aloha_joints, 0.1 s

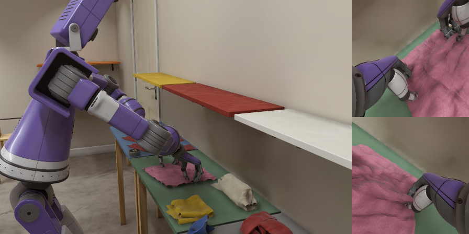R joints 71 12 -89 76 18 -67 83, 519 28 15, 0 0 -100, 100 -3 0, 13, tips 15 34 124, 21 61 125, 4 64 125, -13 57 122. L joints 85 52 -113 98 15 -38 89, 483 226 15, 3 0 -100, -99 10 -3, 42, tips 14 -15 124, 21 -71 125, 4 -73 125, -13 -69 122. Torso joints 491. Base. Camera 17 -1287 605, 31 93 -22, 95 -32 -2
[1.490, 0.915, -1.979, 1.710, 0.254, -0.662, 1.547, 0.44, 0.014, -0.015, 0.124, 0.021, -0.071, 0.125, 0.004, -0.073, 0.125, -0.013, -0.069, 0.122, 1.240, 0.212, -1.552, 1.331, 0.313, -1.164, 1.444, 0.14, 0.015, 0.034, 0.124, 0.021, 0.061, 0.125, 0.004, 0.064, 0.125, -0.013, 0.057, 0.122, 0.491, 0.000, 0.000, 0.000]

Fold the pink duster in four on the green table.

[1.461, 0.911, -1.964, 1.695, 0.207, -0.655, 1.574, 0.21, 0.016, -0.032, 0.122, 0.021, -0.065, 0.124, 0.004, -0.069, 0.124, -0.013, -0.068, 0.122, 1.239, 0.209, -1.553, 1.323, 0.315, -1.160, 1.441, 0.16, 0.015, 0.032, 0.124, 0.021, 0.062, 0.125, 0.004, 0.064, 0.125, -0.013, 0.057, 0.122, 0.490, 0.000, 0.000, 0.000]
